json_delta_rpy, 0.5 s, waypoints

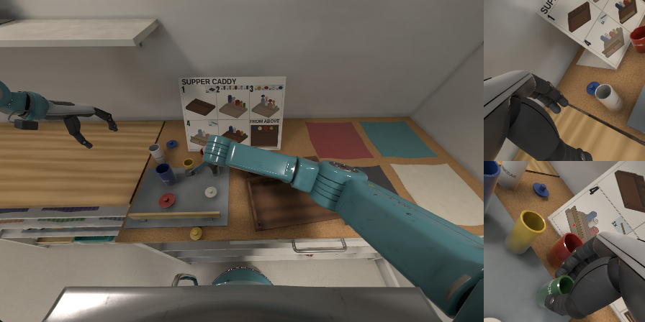R 504 110 856, -1 0 -100, 94 34 0, 25, tips 16 27 125, 21 66 125, 4 68 126. L 523 451 1002, 0 -1 -100, -91 42 0, 70, tips 15 -4 125, 21 -90 126, 4 -89 125. Base. Head 0 52. Camera 143 0 1357, 62 0 -79, 0 -100 0

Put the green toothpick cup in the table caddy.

{"right": {"position": {"x": 1.0, "y": -11.2, "z": 51.1}, "grip": 0.10, "thumb": {"thumb_x": -0.1, "thumb_y": 11.7, "thumb_z": -2.9}, "index": {"index_x": -0.3, "index_y": -5.7, "index_z": -1.6}, "middle": {"middle_x": 0.4, "middle_y": -5.6, "middle_z": -1.8}}, "left": {"thumb": {"thumb_x": -0.2, "thumb_y": 0.3, "thumb_z": 0.2}, "index": {"index_x": 0.0, "index_y": -0.2, "index_z": 0.0}}, "base": {"forward": -0.2, "left": 0.0, "turn_left": 0.0}, "head": {"pan": -0.1, "tilt": 0.0}}
